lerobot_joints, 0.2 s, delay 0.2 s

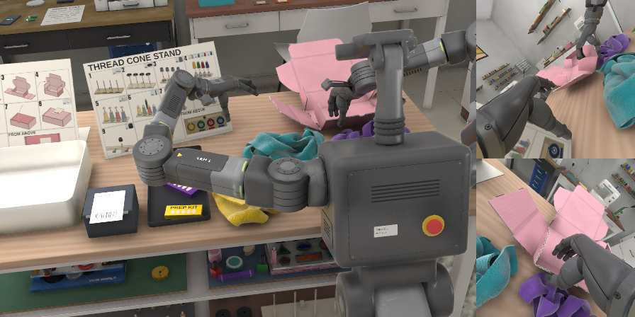R joints 145 21 -117 112 75 -59 93, 548 -10 58, 6 8 -100, 99 10 7, 42, tips 15 18 124, 21 75 125, 4 75 125, -12 76 122, -28 78 109. L joints 109 68 -82 85 144 -57 -60, 599 277 105, 22 -45 -87, -37 78 -50, 96, tips 15 12 123, 21 -106 124, 4 -107 125, -12 -107 121, -28 -104 102. Torso joints 103. Base. Camera -812 390 856, 83 -5 -56, -10 -99 -5
{"right_j1.pos": 144.8, "right_j2.pos": 21.1, "right_j3.pos": -116.9, "right_j4.pos": 112.0, "right_j5.pos": 74.8, "right_j6.pos": -58.6, "right_j7.pos": 93.4, "right_grip.pos": 44, "right_thumb_x.pos": 14.8, "right_thumb_y.pos": 18.1, "right_thumb_z.pos": 124.2, "right_index_x.pos": 20.9, "right_index_y.pos": 75.1, "right_index_z.pos": 125.5, "right_middle_x.pos": 3.9, "right_middle_y.pos": 75.0, "right_middle_z.pos": 125.3, "right_ring_x.pos": -12.3, "right_ring_y.pos": 75.8, "right_ring_z.pos": 121.6, "right_little_x.pos": -27.8, "right_little_y.pos": 77.6, "right_little_z.pos": 109.3, "left_j1.pos": 109.2, "left_j2.pos": 67.7, "left_j3.pos": -81.6, "left_j4.pos": 84.6, "left_j5.pos": 143.6, "left_j6.pos": -57.0, "left_j7.pos": -60.2, "left_grip.pos": 100, "left_thumb_x.pos": 15.0, "left_thumb_y.pos": 12.1, "left_thumb_z.pos": 123.0, "left_index_x.pos": 20.9, "left_index_y.pos": -106.1, "left_index_z.pos": 124.0, "left_middle_x.pos": 4.2, "left_middle_y.pos": -106.9, "left_middle_z.pos": 124.9, "left_ring_x.pos": -12.3, "left_ring_y.pos": -107.3, "left_ring_z.pos": 121.4, "left_little_x.pos": -28.0, "left_little_y.pos": -104.1, "left_little_z.pos": 101.8, "t1.pos": 102.9, "forward.pos": 0.0, "left.pos": 0.0, "turn_left.pos": 0.0}

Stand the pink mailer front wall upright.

{"right_j1.pos": 143.6, "right_j2.pos": 26.2, "right_j3.pos": -118.4, "right_j4.pos": 118.2, "right_j5.pos": 61.9, "right_j6.pos": -56.1, "right_j7.pos": 101.5, "right_grip.pos": 36, "right_thumb_x.pos": 15.8, "right_thumb_y.pos": 26.1, "right_thumb_z.pos": 123.1, "right_index_x.pos": 20.9, "right_index_y.pos": 71.1, "right_index_z.pos": 124.5, "right_middle_x.pos": 3.9, "right_middle_y.pos": 73.0, "right_middle_z.pos": 124.3, "right_ring_x.pos": -12.3, "right_ring_y.pos": 70.8, "right_ring_z.pos": 121.6, "right_little_x.pos": -27.8, "right_little_y.pos": 73.6, "right_little_z.pos": 109.3, "left_j1.pos": 109.2, "left_j2.pos": 67.7, "left_j3.pos": -81.6, "left_j4.pos": 84.6, "left_j5.pos": 143.5, "left_j6.pos": -57.0, "left_j7.pos": -60.1, "left_grip.pos": 100, "left_thumb_x.pos": 14.8, "left_thumb_y.pos": 12.2, "left_thumb_z.pos": 123.3, "left_index_x.pos": 20.9, "left_index_y.pos": -106.2, "left_index_z.pos": 124.3, "left_middle_x.pos": 4.1, "left_middle_y.pos": -106.7, "left_middle_z.pos": 125.0, "left_ring_x.pos": -12.4, "left_ring_y.pos": -107.2, "left_ring_z.pos": 121.4, "left_little_x.pos": -28.4, "left_little_y.pos": -105.0, "left_little_z.pos": 101.7, "t1.pos": 102.9, "forward.pos": 0.0, "left.pos": 0.1, "turn_left.pos": 0.0}
